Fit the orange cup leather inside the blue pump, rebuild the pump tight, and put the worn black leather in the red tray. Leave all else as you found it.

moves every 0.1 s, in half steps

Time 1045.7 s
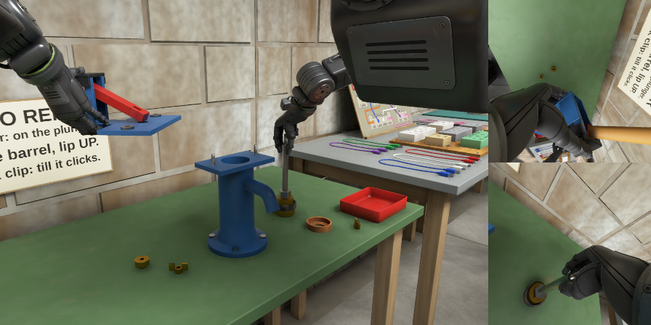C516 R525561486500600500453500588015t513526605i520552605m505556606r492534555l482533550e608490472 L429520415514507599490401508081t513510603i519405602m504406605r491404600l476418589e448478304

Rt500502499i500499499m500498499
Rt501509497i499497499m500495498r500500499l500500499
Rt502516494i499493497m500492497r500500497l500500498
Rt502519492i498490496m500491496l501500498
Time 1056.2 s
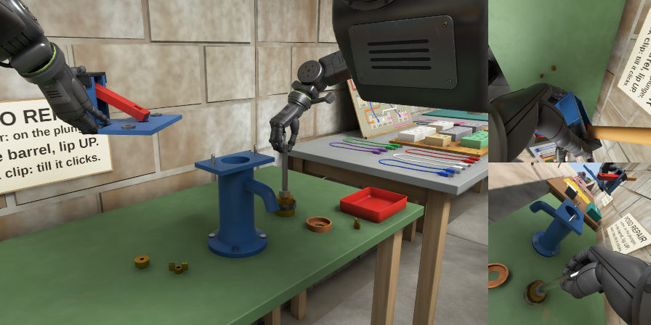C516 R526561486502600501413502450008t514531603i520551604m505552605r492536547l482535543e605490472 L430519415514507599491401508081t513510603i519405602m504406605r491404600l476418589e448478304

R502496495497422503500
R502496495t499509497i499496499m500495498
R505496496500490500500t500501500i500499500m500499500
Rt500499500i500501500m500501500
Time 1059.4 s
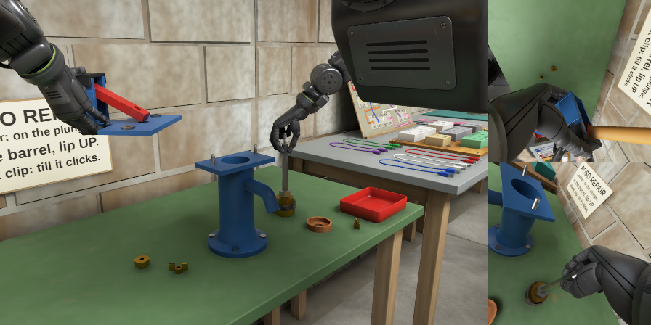C516 R526561486502600500401502512007t514532603i520548604m505554604r492534550l482534545e611477473 L430520415514507599490401508081t513510603i519405602m504406605r491404600l476418589e448478304

R503496501501416502500t500516494i498493498m500490496l500501498
R504496498499394503500r499501499
R503496497499376503500
R503496497497364503500e406556493
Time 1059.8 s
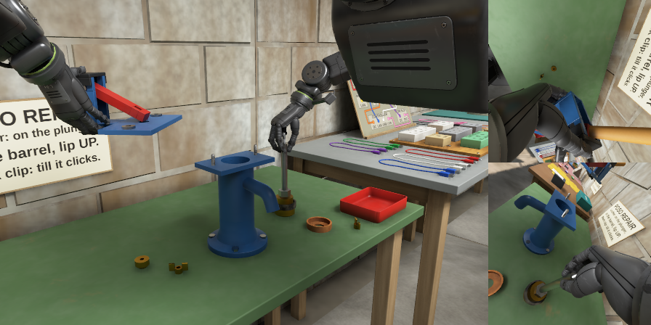C516 R526561486502600501410502457006t514532604i520548605m506554604r491534548l482535543e609488472 L430519415514507599491401508081t513510603i519405602m504406605r491404600l476418589e448478304

R500496496497384503500t499516493r500501499
R502496495497428503500
Rt499508497i499497499m500495498
Rt501500500i501500500m500499500r500499501
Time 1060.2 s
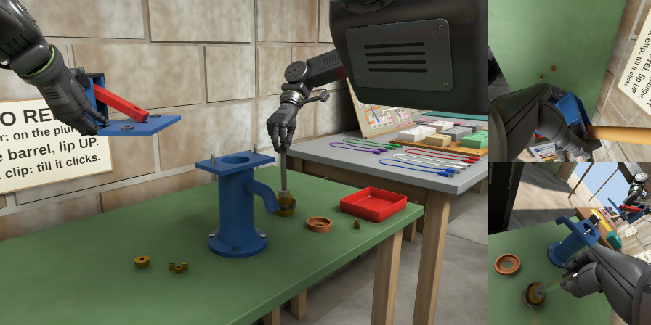C516 R525561486499600500442500419007t513532604i520548605m506554605r492535547l482535543e598493471 L429520415514507599490401508081t513510603i519405602m504406605r491404600l476418589e448478304

Rt500499500i500501500m500501500
Rt500499500i500502500m500502500 Lr499522505
R502498499502526499500t500499500i499503500m500502500
R502498499502570499500t500498500i500503500m500503500
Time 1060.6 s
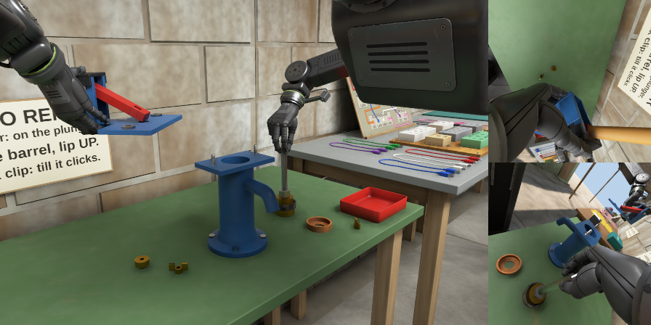C516 R525561486500600500440500420012t514529604i520550605m506556605r492534548l482535543e598493471 L430519415514507599491401508081t513510603i519405602m504406605r491404600l476418589e448478304

R504498498500608500500t500498500i500503500m500501500e580474506
R506496498500626500500i500503500m500499500
R506496498499624503500t499500499i500501500m500497500e548432506
R505496496500606504500
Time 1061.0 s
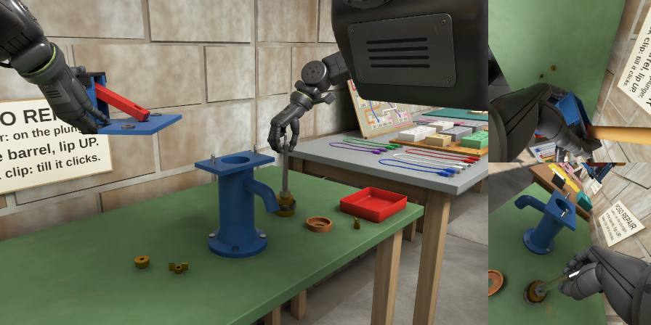C516 R525561486503600501403503474016t514526604i520554605m506556605r492534548l482535543e611486472 L430519415514507599491401508081t513510603i519405602m504406605r490404600l476418589e448477304

R504496494498588505500t500499500i500501500l500500501e500434504
R503496492497576503500t500499500e504474500 Le498502505
R503498490496584502500e520534496
R503496497501608502500t500498500m500501500r500500502l500500501e521566493
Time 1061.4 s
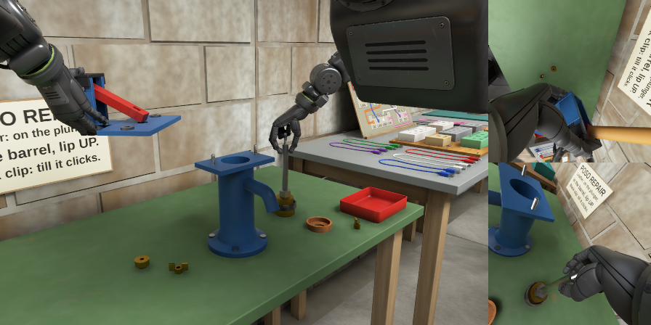C516 R525561485502600499403502524016t514526604i520554605m506555605r492534548l482535544e613479473 L429520415514507599490401508081t513510603i519405602m504406605r490404600l476418589e448478304

R503496503503630503500i500501500
R501492508506642504500t499498501l500500501e464560496
R500492504506620504500t499503501i500497501r500500506l501498506e449542497
R501494502503574503500
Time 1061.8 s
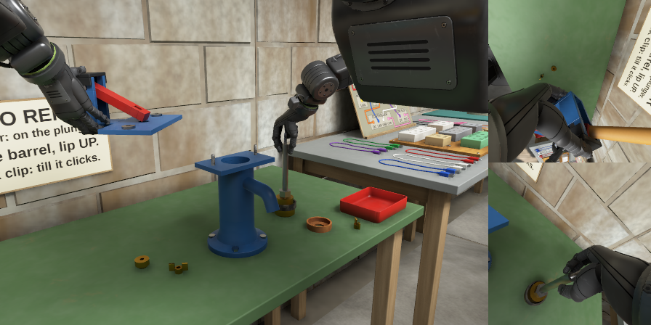C516 R525561486501600499445501583019t513524605i520555605m506556605r492534552l482534546e610490472 L430519415514507599491401508081t513510603i519405602m504406605r490404600l476418589e448478304

Rt500505500i500496500r500500504
Rt500502499l500500501
Rt500507498i500496499m500497499r500500499l500500499
Rt501513496i499494498m499493498r500500497l500500498
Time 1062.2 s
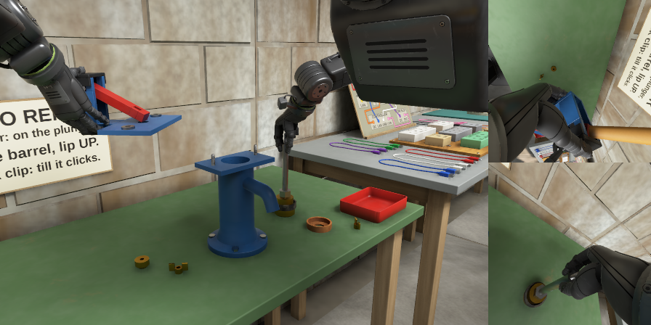C516 R525560486500600500457500590013t513528604i520551605m506555605r492534555l482533550e608491472 L430519415514507599491401508081t513510603i519405602m504406605r490404600l476418589e448478304

Rt501514495i499493498
Rt501511496i499494498m500496499l501500498 Lr500522505
Rt501512496i499493498m500496499r500500498l501501498
Rr500500498
Rt501513496m500495498r500500498l500500498
